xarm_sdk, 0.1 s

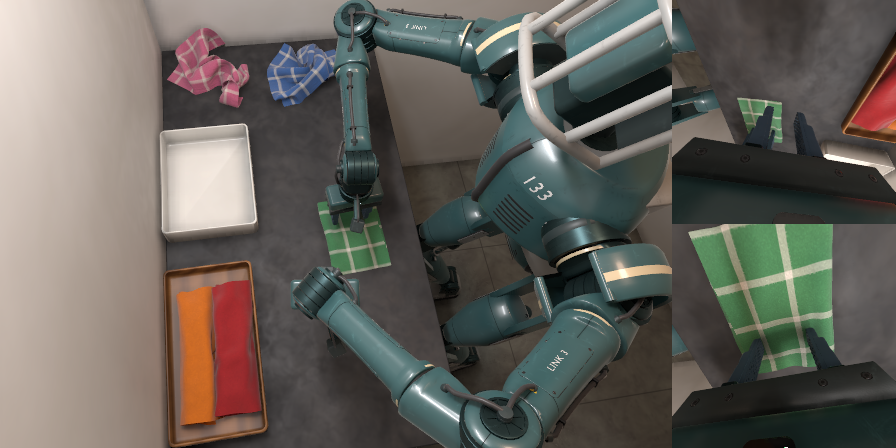R 342 -107 20, 0 -1 -100, 100 10 0, 60. L 424 104 143, -16 -26 -95, 98 -16 -12, 30. Camera 511 372 1063, -12 -40 -91, -99 15 6
right.set_servo_cartesian([341.6, -107.5, 19.8, -179.8, 0.4, 95.6])
right.set_gripper_position(462)
left.set_servo_cartesian([424.4, 103.7, 143.3, -172.5, 16.1, 83.0])
left.set_gripper_position(230)

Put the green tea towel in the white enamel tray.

right.set_servo_cartesian([341.7, -107.5, 17.9, -179.9, 0.4, 95.6])
